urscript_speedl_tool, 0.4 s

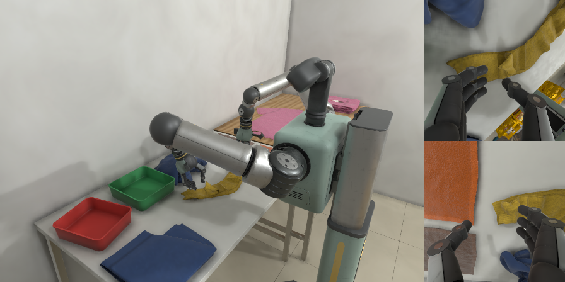R 162 668 1323, 0 100 1, -42 1 -91, 84, tips 0 -52 145, 23 50 147, 0 50 146, -23 50 147. L -65 696 1104, 41 91 9, 88 -42 20, 26, tips 0 23 145, 23 -21 147, 0 -21 147, -23 -21 147. Base. Camera 764, 0 41 91, 100 0 0

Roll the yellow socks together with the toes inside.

speedl(in_tool([-0.005, 0.005, 0.006, 0.00, 0.00, 0.00]), a=5) # right
rq_move(116) # right
set_thumb([0.000, 0.023, 0.000]) # right
set_index([0.000, -0.020, 0.000]) # right
set_middle([0.000, -0.023, 0.000]) # right
set_ring([0.000, -0.020, 0.000]) # right
speedl(in_tool([0.000, 0.007, 0.004, 0.06, 0.01, 0.00]), a=5) # left
rq_move(222) # left
set_thumb([0.000, -0.011, -0.001]) # left
set_index([0.000, 0.013, 0.000]) # left
set_middle([0.000, 0.011, 0.000]) # left
set_ring([0.000, 0.011, 0.001]) # left
set_base([0.000, 0.000, 0.000])
